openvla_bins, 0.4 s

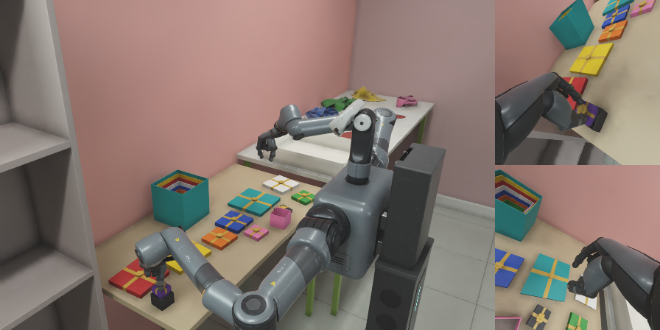R 79 -35 1772, -1 91 41, -67 -31 67, 15, tips 17 24 123, 25 68 124, 6 44 74, -13 40 66. L -264 351 1309, 1 90 43, 29 41 -86, 9, tips 17 -28 124, 25 -63 126, 6 -44 69, -13 -41 61. Base. Camera 1698, 1 -91 -42

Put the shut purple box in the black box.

128 128 128 128 128 128 42 128 128 128 128 128 128 128 128 128 128 128 128 128 139 133 128 128 128 0 128 128 128 128 128 128 128 128 128 128 128 128 128 128 128
